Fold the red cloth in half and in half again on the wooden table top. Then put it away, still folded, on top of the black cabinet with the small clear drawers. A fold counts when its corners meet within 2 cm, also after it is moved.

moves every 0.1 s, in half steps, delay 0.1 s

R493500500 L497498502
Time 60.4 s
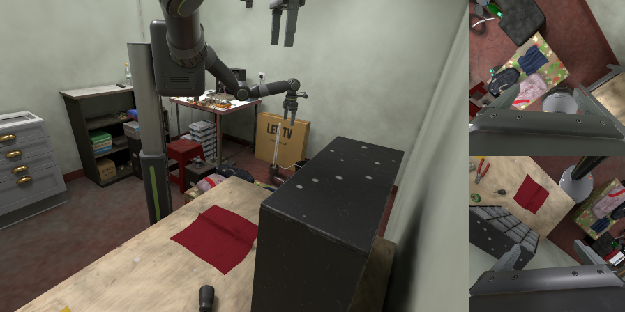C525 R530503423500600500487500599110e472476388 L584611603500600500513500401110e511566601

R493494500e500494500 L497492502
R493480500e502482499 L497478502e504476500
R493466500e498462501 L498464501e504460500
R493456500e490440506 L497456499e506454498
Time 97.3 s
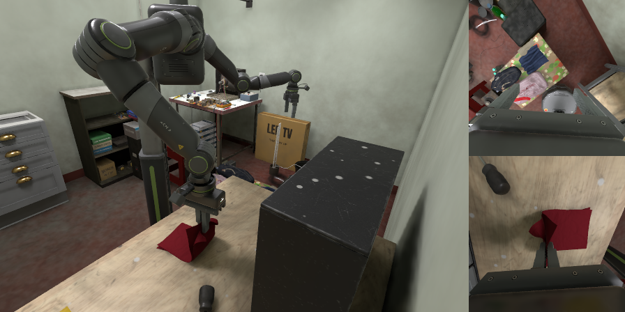C525 R483617379500600501410500543003e435506385 L584599603500600500513500401110e511554601

hold
R470512512
R441526523
R438534526499502498500
R447536522
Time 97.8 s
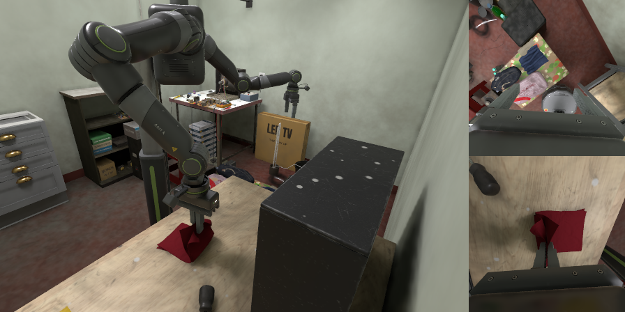C525 R477620381500600501410500543003e430508386 L584599603500600500513500401110e511554601

R460540516
R473540510
R485526507
hold
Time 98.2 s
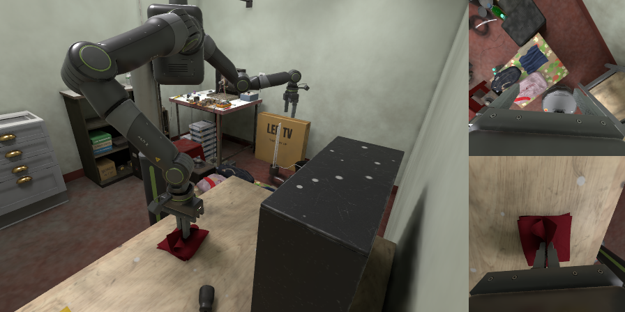C525 R467629385500600500410500544003e421518392 L584599603500600500513500401110e511554601

hold
hold
hold
hold
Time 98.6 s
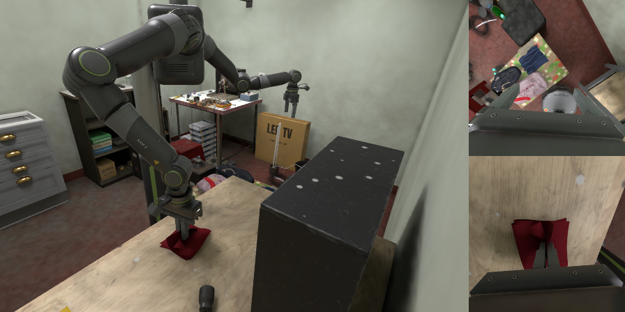C525 R467630385500600500410500544003e420519393 L584599603500600500513500401110e511554600

R497498502500500500540
R495498503500500500540
R492500503500500500540
R489500505500500500540
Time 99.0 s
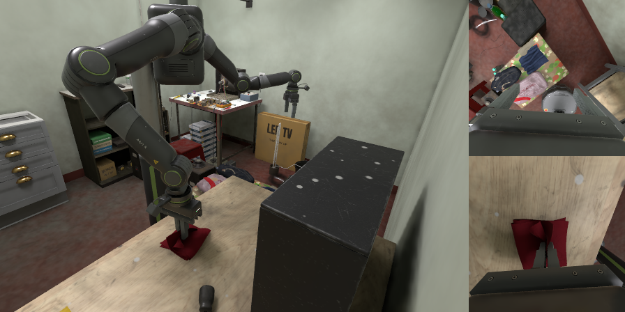C525 R467630385500600501410500544003e420519393 L584599603500600500513500401110e511554601

R487498506498500501540
R485494507498500501540
R482478509500500500540
R480460510500500500540
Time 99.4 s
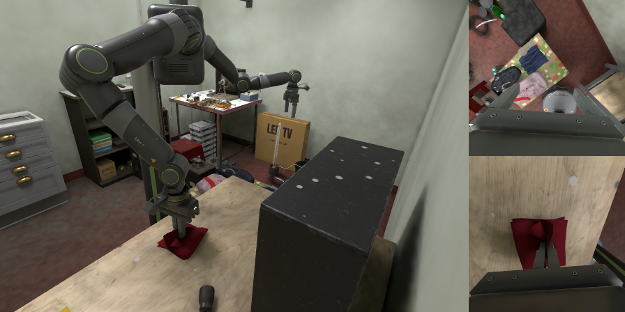C525 R464629386500600500410500544005e419518393 L584599603500600500513500401110e511554601

R471454514500500500540
R462458519500500500540
R472474516500500500531
hold
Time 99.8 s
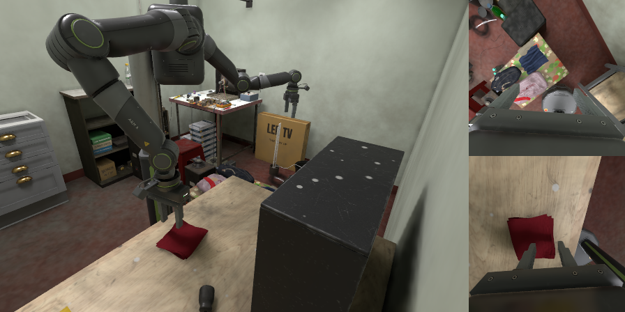C525 R457620389500600500410500544059e419503390 L584599603500600500513500401110e511554601

R499498503
hold
hold
hold
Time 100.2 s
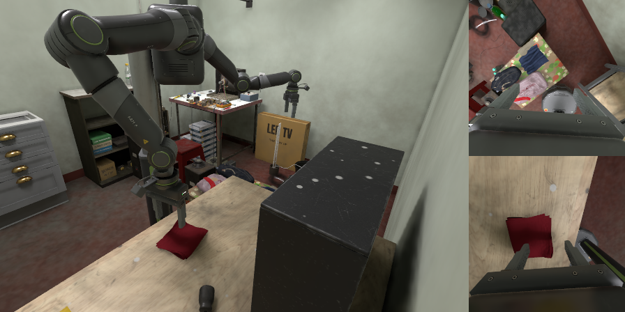C525 R458620390500600500410500544072e420503390 L584599603500600500513500401110e511554601

hold
R516500478500502500460
R536500453501504502460
R544500443502504503460
R543502444502504503500
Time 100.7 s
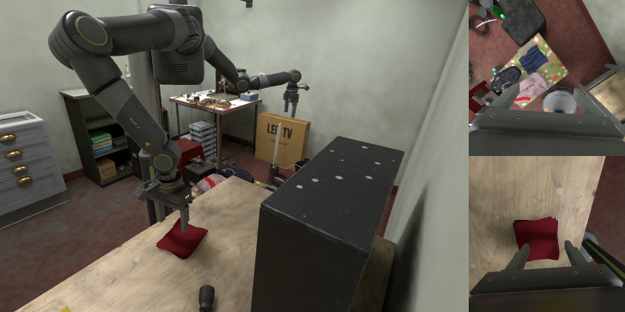C525 R463620383499600501411499545072e426504387 L584599603500600500513500401110e511554601

R541504450501504502500
R537506457501504502460
R528514470499502503460
R522520483499500503464
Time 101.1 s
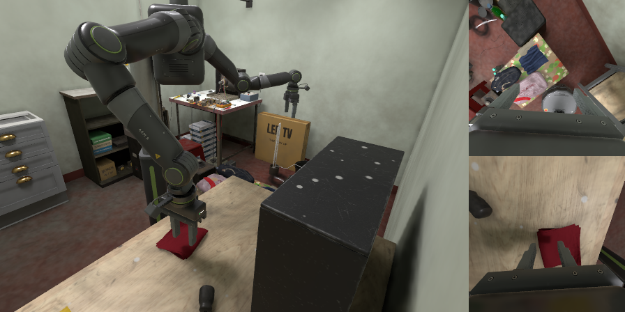C525 R471622373497600503412496548036e430509386 L584599603500600500513500401110e511554601

R512514492
hold
R498498501
hold
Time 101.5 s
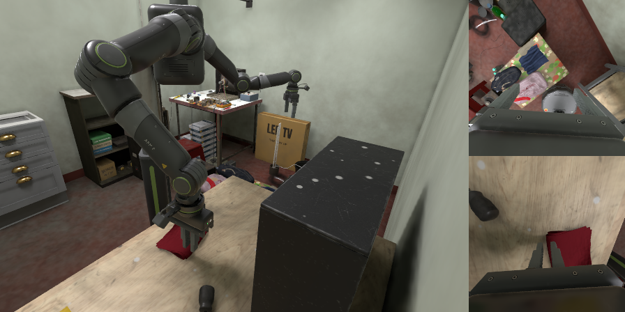C525 R475625370495600503412495548007e431516387 L584599603500600500513500401110e511554601

hold
hold
R493510504
R488522508
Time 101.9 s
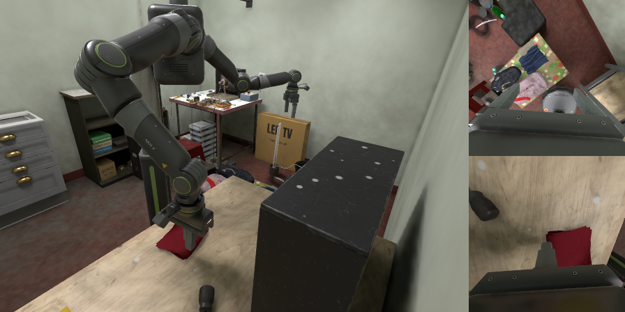C525 R474626371495600503412495548000e431517388 L584599603500600500513500401110e511554601

R488522508
R490518506
R490514506
R492512505
